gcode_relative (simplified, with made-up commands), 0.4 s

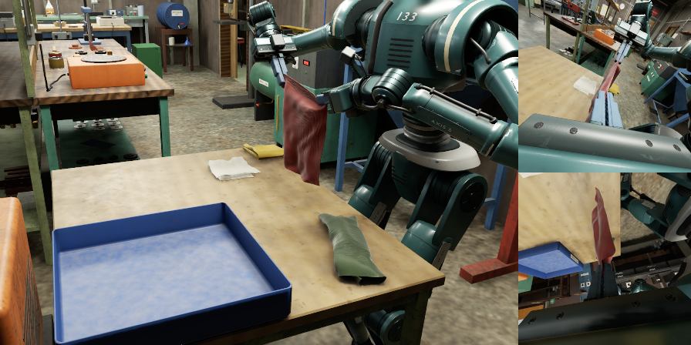R 322 -153 287, -1 67 -74, -100 0 2, 2. L 324 60 284, 13 -95 -28, -97 -18 18, 2. Base. Camera 873 958 518, -37 -85 -37, -92 40 2

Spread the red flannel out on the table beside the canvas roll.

T1 G91 G1 X19.2 Y2.0 Z-29.8 A-0.1 B3.2 C-3.7 S3.0
T2 G91 G1 X20.2 Y-0.5 Z-28.9 A3.2 B6.1 C1.2 S3.0
